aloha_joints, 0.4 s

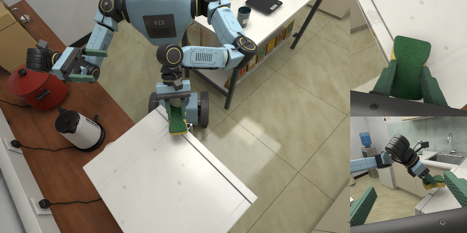R joints 57 24 -2 96 -72 88 -35, 463 -153 511, 8 99 -7, 99 -7 14, 110. L joints 87 22 -65 94 -130 101 65, 576 103 366, 63 6 -77, 11 -99 0, 38. Torso joints 350. Camera 880 179 969, -44 -12 -89, -6 99 -11
[1.520, 0.391, -1.132, 1.646, -2.270, 1.756, 1.136, 0.35, 1.002, 0.414, -0.026, 1.676, -1.262, 1.531, -0.611, 1.00, 0.350]

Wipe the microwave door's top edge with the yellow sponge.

[1.515, 0.366, -1.138, 1.628, -2.283, 1.753, 1.143, 0.33, 0.996, 0.415, -0.025, 1.678, -1.261, 1.531, -0.614, 1.00, 0.351]
